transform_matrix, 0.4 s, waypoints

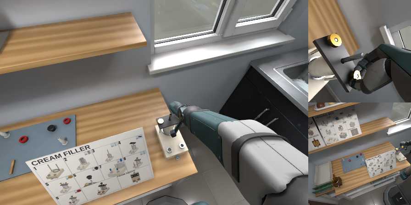R 188 544 177, 30 5 -95, -16 99 0, 19, tips 15 29 124, 21 64 125, 4 63 125. Base. Head 72 54. Camera -37 242 787, 18 55 -81, 95 -31 0
matrix: -0.941 -0.156 0.301 0.188 -0.147 0.988 0.051 0.544 -0.305 0.003 -0.952 0.177; gripper: 0.019; thumb: 0.015 0.029 0.124; index: 0.021 0.064 0.125; middle: 0.004 0.063 0.125
base: 0.000 0.000 0.000
head: 1.250 0.948

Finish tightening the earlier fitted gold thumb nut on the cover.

matrix: -0.976 0.214 0.035 0.192 0.214 0.977 -0.002 0.545 -0.035 0.005 -0.999 0.177; gripper: 0.004; thumb: 0.018 0.050 0.117; index: 0.021 0.051 0.121; middle: 0.004 0.056 0.122
head: 1.248 0.948
